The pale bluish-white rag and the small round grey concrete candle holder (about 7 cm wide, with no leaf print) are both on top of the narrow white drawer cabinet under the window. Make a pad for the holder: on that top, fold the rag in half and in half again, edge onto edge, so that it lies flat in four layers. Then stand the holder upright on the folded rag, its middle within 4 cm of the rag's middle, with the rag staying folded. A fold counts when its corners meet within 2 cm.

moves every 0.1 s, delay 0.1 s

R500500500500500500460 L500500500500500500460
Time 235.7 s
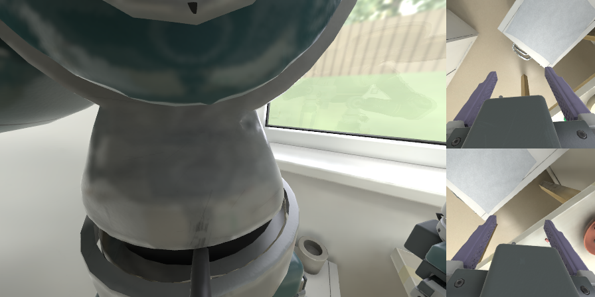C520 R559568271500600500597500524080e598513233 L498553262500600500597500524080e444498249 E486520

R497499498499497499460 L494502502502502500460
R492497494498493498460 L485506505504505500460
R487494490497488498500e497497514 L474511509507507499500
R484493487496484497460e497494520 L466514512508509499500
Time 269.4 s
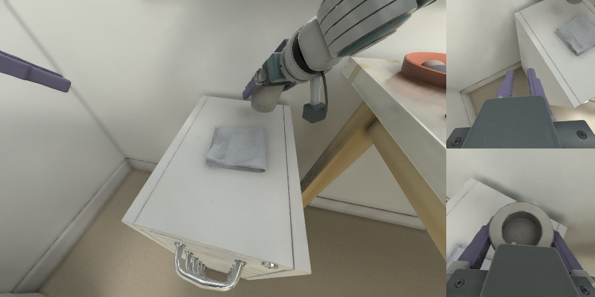C548 R523546337486571569598500520071e579473293 L443523304540574554581500441022e416471217 E468548

R472501464e472510508
R473501464e470511507
R474500466e468511505
R478500471e471510503
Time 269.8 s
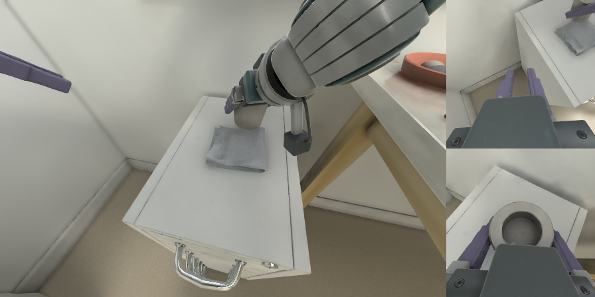C548 R513546324486570570598500520071e568477297 L443523304540574554581500441022e416471217 E468548

R483500478
R491500488
hold
hold
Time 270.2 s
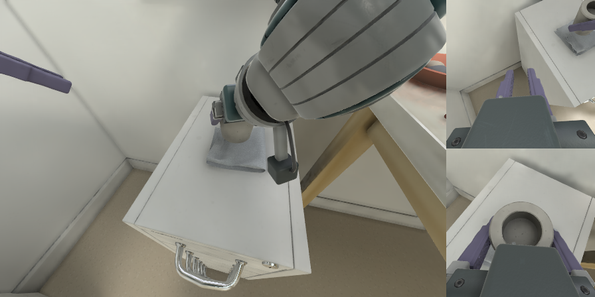C548 R506547314485570570598500520071e558480297 L443523304540574554581500441022e416472217 E468548

hold
hold
hold
R500499501
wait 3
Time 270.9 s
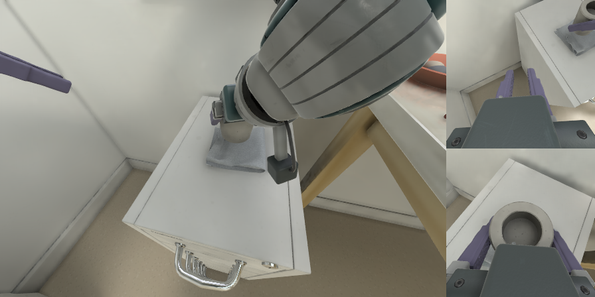C548 R506547315485570569598500521071e558480297 L443523304540574554581500441022e416472217 E468548

R500507501
R500515501
R500516500
R500512499
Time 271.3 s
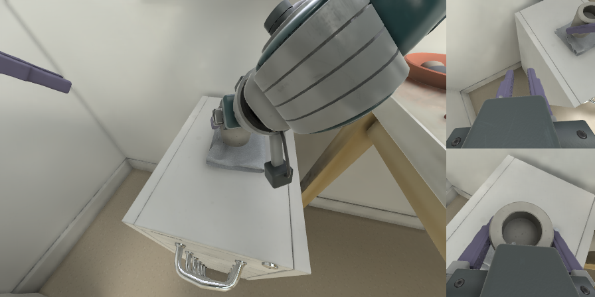C548 R506551315485570570598500520071e558482297 L443523304540574554581500441022e416472217 E468548

R500509500
R500508500
R500505500
R500502500500500500510
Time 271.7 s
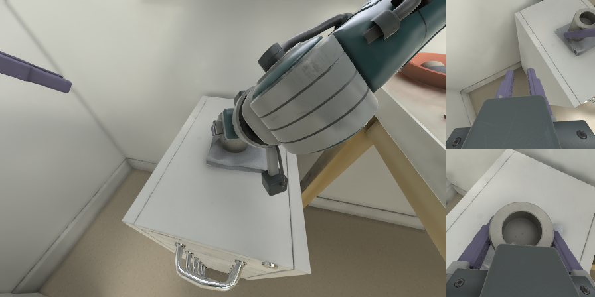C548 R506555315485570569598500521071e557485296 L443523304540574554581500441022e416472217 E468548

hold
hold
hold
hold
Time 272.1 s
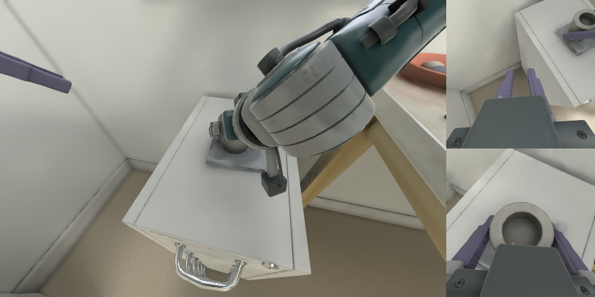C547 R506555315485570570598500520080e557485296 L443523304540574554581500441022e416472217 E468548

hold
hold
hold
R501490495
R502480490e502489504
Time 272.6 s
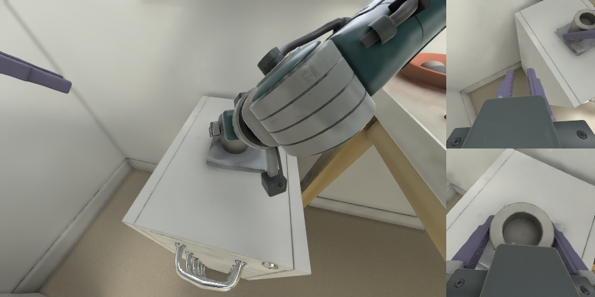C547 R506555315485570570598500520080e557485296 L443523304540574554581500441022e416472217 E468548

R503470488498500499500
R503465489495500499500
R502460492492500498500
R501459495490500497500
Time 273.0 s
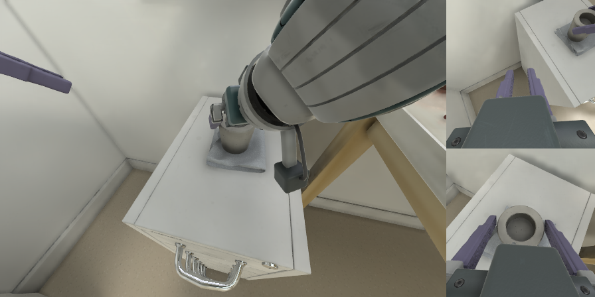C548 R507544311486573567598500521080e559479298 L443523304540574554581500441022e416472217 E468548

R500464496490500498500e509472503
R500474497492500499500e506478501
R501487498496500499500
hold
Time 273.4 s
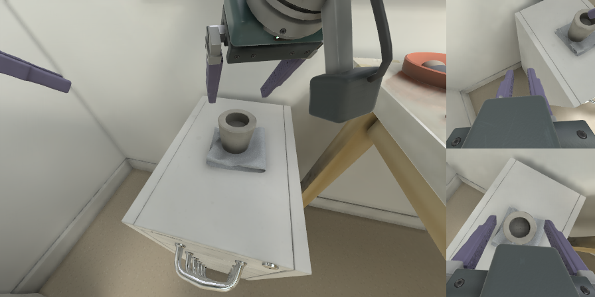C547 R507529309487581557598500521080e563468299 L443523304540574554581500441022e416471216 E468548

R500500500
hold
R499501501500500500460
R498503504497502499460
R496507509494504498460
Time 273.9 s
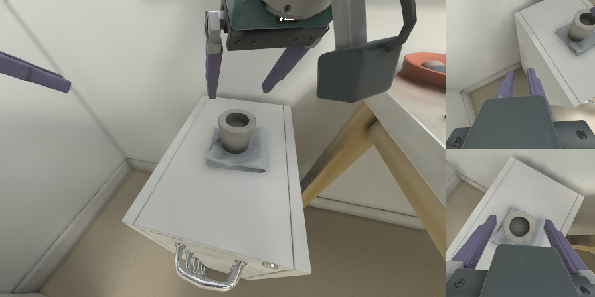C547 R507528309488582556598500521080e563468299 L443523304540574554581500441022e416472217 E468548

R493511514490507498500
R491514517487508497500
R489514519485509497460
R489514518485509497460
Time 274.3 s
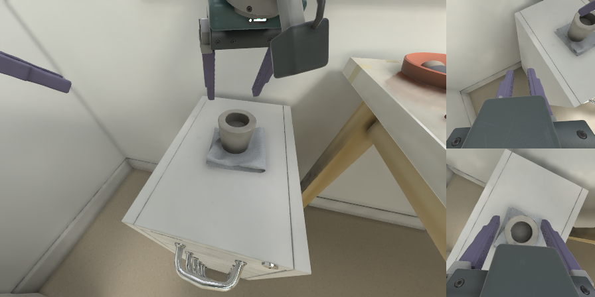C547 R505533314495589546599499512064e560468299 L443523304540574554581500441022e416472217 E468548

R489513517486508497460
R491512515488507498460
R493509512491506499463
R496505508494504499500
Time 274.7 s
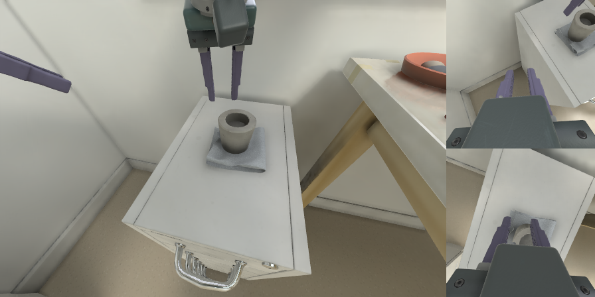C547 R500538321504596527600496501028e552470299 L443523304540574554581500441022e416471217 E468548

R498503504497502500500
hold
hold
hold
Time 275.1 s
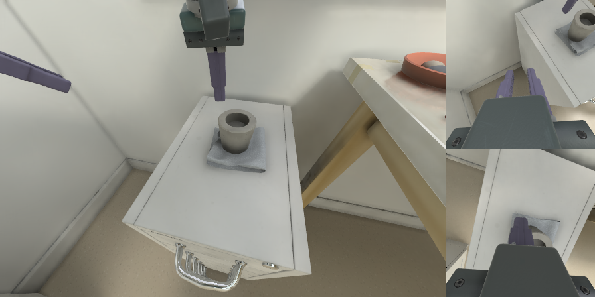C547 R499540323505598521600495498000e550471299 L443523304540574554581500441022e416471217 E468548

R500506500497498499500
R501514499494495499500
R501523498491492500500
R502527498489491500500
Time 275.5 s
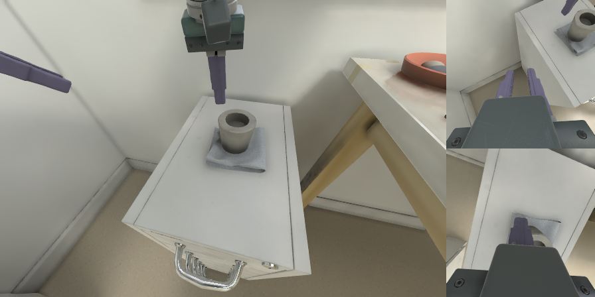C547 R499542322505598517600494501000e549472299 L443523304540574554581500441022e416472217 E468548

R501528498489492500500
R500526498491493500500
R499522500495496500500
R498518501498498500500
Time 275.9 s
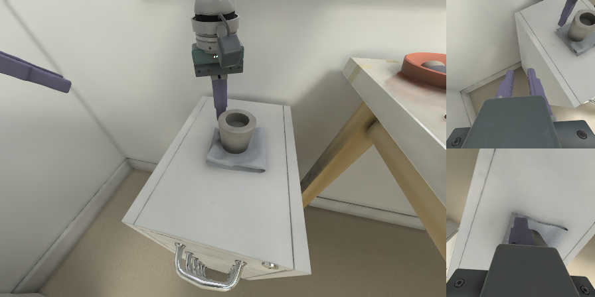C547 R500554322504600503599496513000e546478298 L443523304540574554581500441022e416471217 E468548

R497514502
R496510502
R497506502
hold
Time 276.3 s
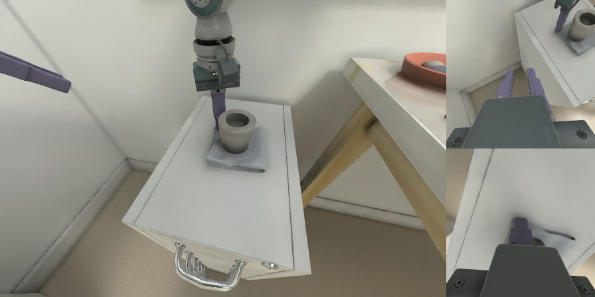C547 R499560322504600501599496515000e542482296 L443523304540574554581500441022e416471217 E468548

hold
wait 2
R499501500
R499491500e501492503
R498480501501501500500
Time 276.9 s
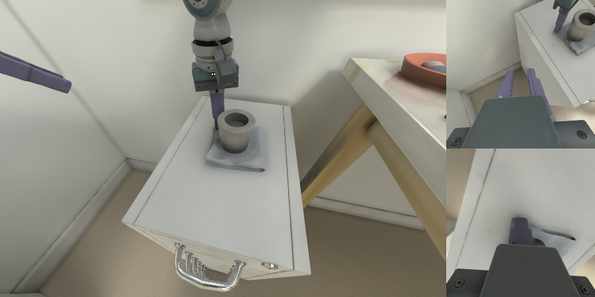C547 R498560322504600501599496515000e541482296 L443523304540574554581500441022e416472216 E468548

R498471502505504500500
R498467502509507500500
R498468501511509501500
R498472501511509501500
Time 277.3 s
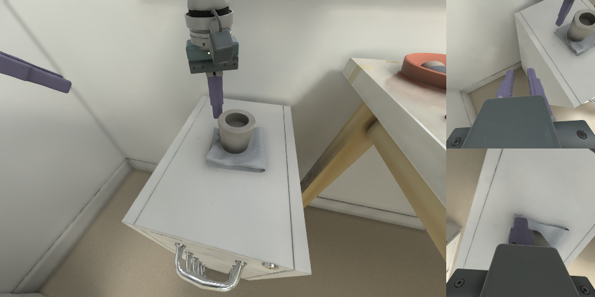C547 R498551323504600505599495511000e545475298 L443523304540574554581500441022e416472216 E468548

R498479501509508500500
R499485501507505500500
R499493500
R500498500501501500500
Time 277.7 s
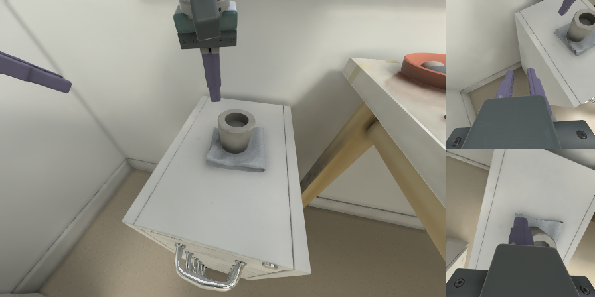C547 R497540323505598520600495498000e547471299 L443523304540574554581500441022e416472217 E468548

hold
hold
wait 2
R500500499
hold
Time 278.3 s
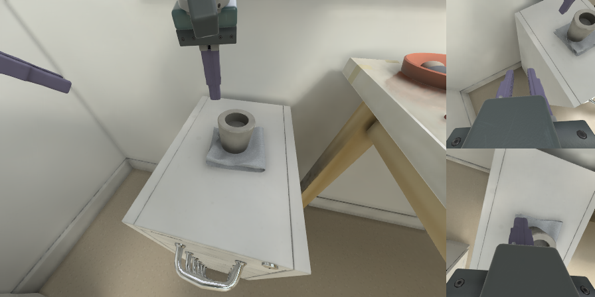C547 R497539323505598521600495498000e547470299 L443523304540574554581500441022e416472217 E468548

hold
hold
R504500495504498500540
R507499488508496501540
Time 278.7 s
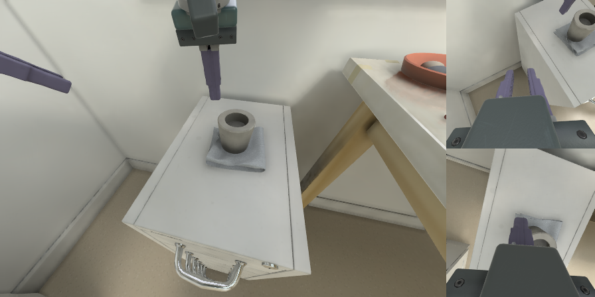C547 R497539323505598521600495498000e547470299 L443523304540574554581500441022e416472217 E468548

R511498481511494502540e520496501
R514497478514492503540e522494501
R515497476515491503540e520498500
R515497474515491503540
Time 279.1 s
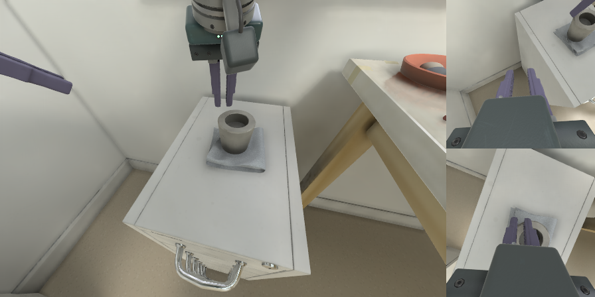C547 R502538315499592539600498507015e554468299 L443523304540574554581500441022e416471217 E468548

R514495475515492503540
R512497477513493503540
R509497483510494502540
R506498488507496501534
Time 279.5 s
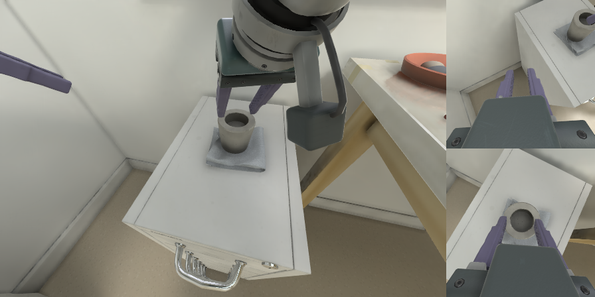C548 R507537306490582556598500518051e559471299 L443523304540574554581500441022e416472217 E468548

R503499494
R501500498501499500500
R500500500
R500500500500500500500
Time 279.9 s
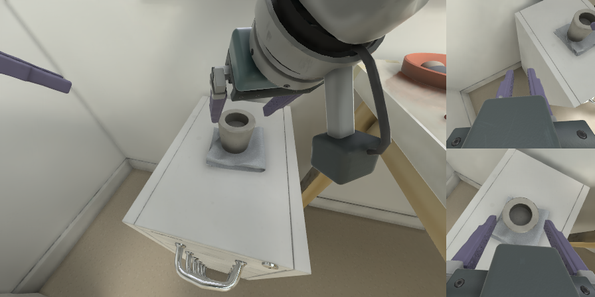C547 R508536303488580559598500520080e559473299 L443523304540574554581500441022e416472217 E468548

hold
hold
R499513502504500501500
R499525504509500502500e488520497
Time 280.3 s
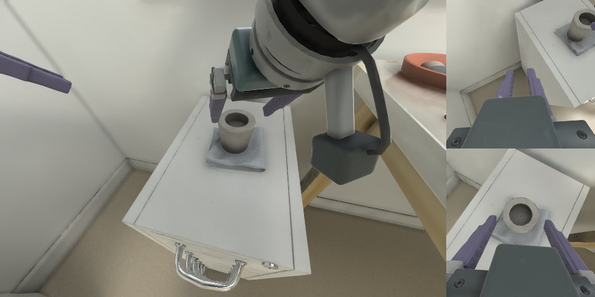C547 R508537304488579560598500520080e559473299 L443523304540574554581500441022e416472217 E468548

R499531506510500502500e487522496
R498529510508500502500
R497524515505500501500
R497519518
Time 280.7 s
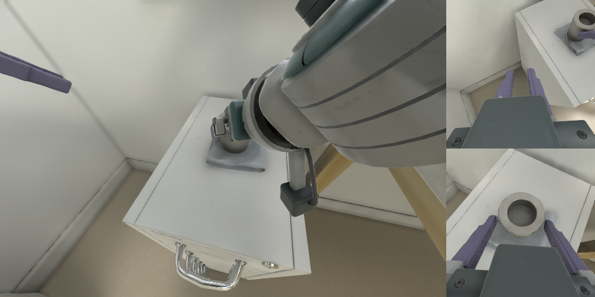C548 R507549307486571569598500520080e555481297 L443523304540574554581500441022e416472217 E468548

R496515519
R497512518
R498507511
hold
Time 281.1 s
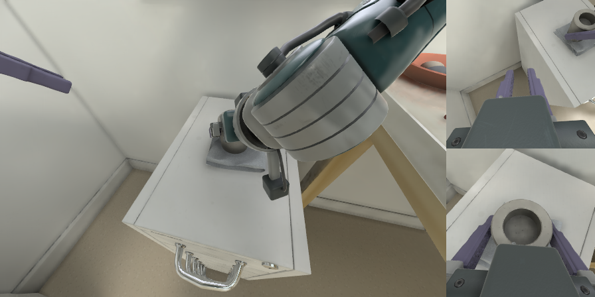C547 R506555314486570570598500520080e555483297 L443523304540574554581500441022e416472217 E468548

hold
R500500499500500500460
R500500500500500500460
R500500500500500500460
R500500500500500500460
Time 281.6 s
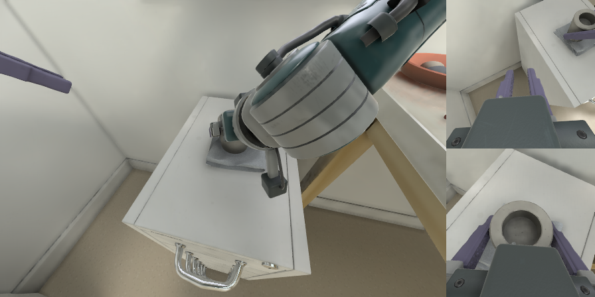C547 R506555315486570570598500520078e555483297 L443523304540574554581500441022e416472217 E468548

R500500500500500500460
R500500500500500500490
R500500500500500500490
R500500500500500500490
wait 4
R500494500 L511504501499497498504
R500488500 L523508501498494496500
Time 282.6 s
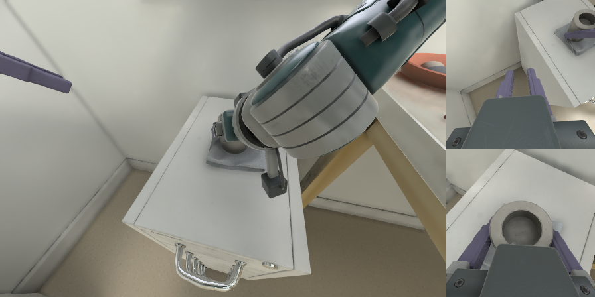C547 R506555315486570570598500520071e555483297 L443523304540574554581500441022e416472217 E468548

R500484500e501490503 L532510501497492494500
R500482501e502487504 L534510502497491493500
R503482500 L534511503497491493500
R507484500 L535513503497490493500e508497513
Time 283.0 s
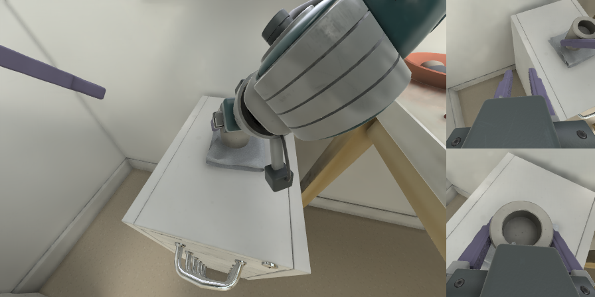C548 R506550314486570570598500520071e556480298 L454527305539573555586492450026e417472218 E468548

R514488499 L537517504497490493500
R521490499 L538520505497490493500
R525492499 L539522506497490492500
R527494499 L540522506497489492500
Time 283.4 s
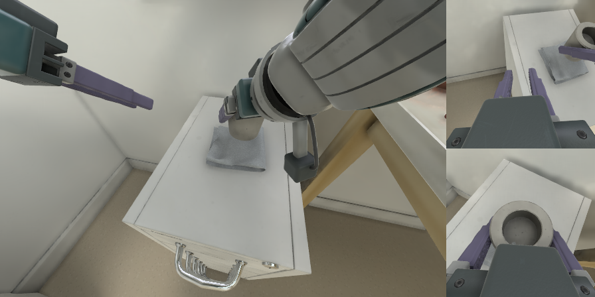C548 R511544314485570570598500520071e562477298 L469533306539572558591482462026e422472225 E468548

R527495499e533499491 L539523507497489492500
R527494499e534498489 L538522507497489493500
R523495499e529500488 L531518506498491494500
R516496499e523500490 L523513504498493495500
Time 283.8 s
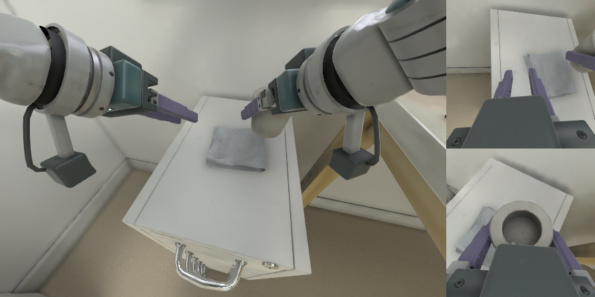C548 R522542313486570570598500520071e575475295 L485543309538570560593470477026e431482231 E468548

R508497499e514501493 L511508502
R503498500 L504503501
hold
hold
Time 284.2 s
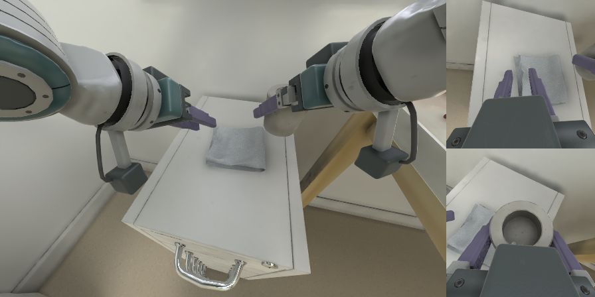C548 R527541313486570570598500520071e581476291 L491547310537570561592466483026e436487232 E468548

L503506497501500504490
L505512494501499508500
L508516491501499509500
L508517492502499509500
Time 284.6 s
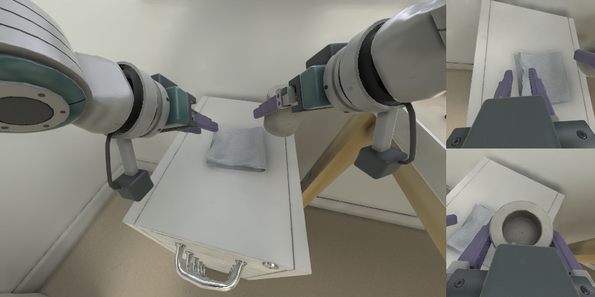C548 R527541313486570570598500520071e582476291 L492549308533571562594471483026e437490232 E468548

L505517495
L504515499
L504511500500500501500
L505507500
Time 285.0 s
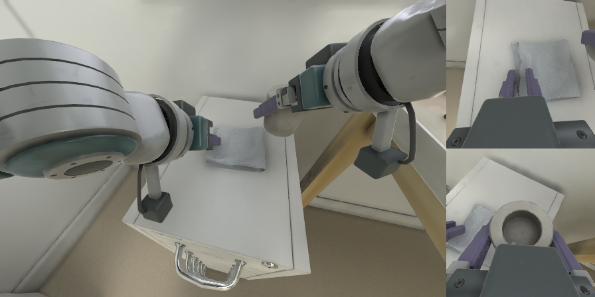C548 R527541313486570570598500520071e581476292 L495556306527573563596479484016e441495232 E468548

L504503500
hold
hold
L500500500500499500492
L500500500500500500492
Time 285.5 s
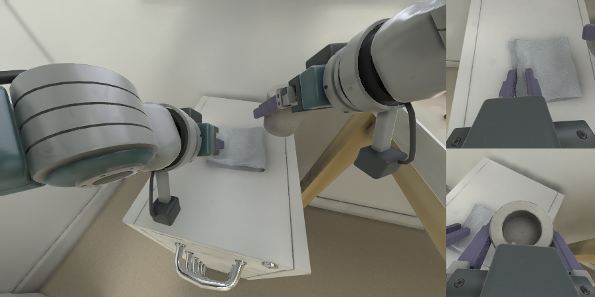C548 R527541313486570570598500520071e581476291 L496558306526573563597480484016e443496232 E468548

L500500500500500500492
hold
L500500501500500500495
hold
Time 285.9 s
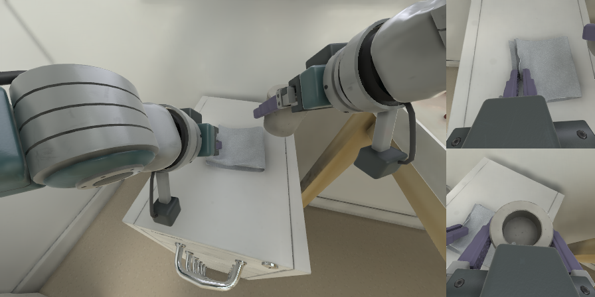C548 R527541313486570570598500520071e581476291 L496558306526573564597480484007e443496232 E468548

hold
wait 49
L499494501
L497489501
L494491502
